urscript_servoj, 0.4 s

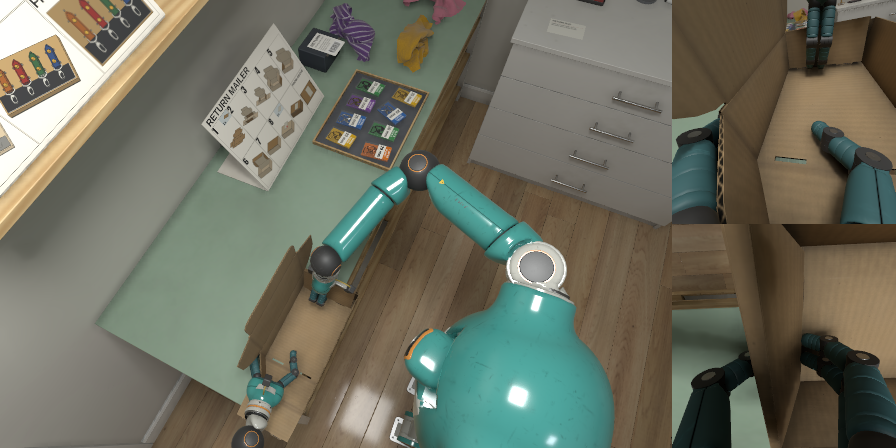R joints 87 48 -85 101 81 -73 -17, 459 -110 870, 10 1 -100, 0 100 0, 31, tips 0 -22 144, 12 26 146, -12 25 146. L joints 31 41 -26 89 107 -52 8, 494 95 873, 23 -90 -36, -96 -16 -23, 60, tips 0 39 145, 12 -39 147, -12 -37 147. Torso joints 484. Base. Camera 218 178 2032, 23 -37 -90, -90 -43 -5
servoj([1.5123, 0.8356, -1.4895, 1.7675, 1.4118, -1.2713, -0.2971]) # right
rq_move(193) # right
set_thumb([0.000, -0.022, 0.144]) # right
set_index([0.012, 0.026, 0.146]) # right
set_middle([-0.012, 0.025, 0.146]) # right
servoj([0.5466, 0.7171, -0.4574, 1.5538, 1.8629, -0.9157, 0.1354]) # left
rq_move(134) # left
set_thumb([0.000, 0.039, 0.145]) # left
set_index([0.012, -0.039, 0.147]) # left
set_middle([-0.012, -0.037, 0.147]) # left
set_torso([0.484])
set_base([0.000, 0.000, 0.0000])

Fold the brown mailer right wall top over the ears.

servoj([1.5128, 0.8400, -1.4898, 1.7691, 1.4092, -1.2722, -0.2981]) # right
rq_move(235) # right
set_thumb([0.000, -0.015, 0.143]) # right
set_index([0.012, 0.019, 0.145]) # right
set_middle([-0.012, 0.019, 0.145]) # right
servoj([0.5421, 0.7161, -0.4647, 1.5550, 1.8415, -0.9061, 0.1229]) # left
rq_move(133) # left
set_thumb([0.000, 0.042, 0.145]) # left
set_index([0.012, -0.035, 0.147]) # left
set_middle([-0.012, -0.035, 0.146]) # left
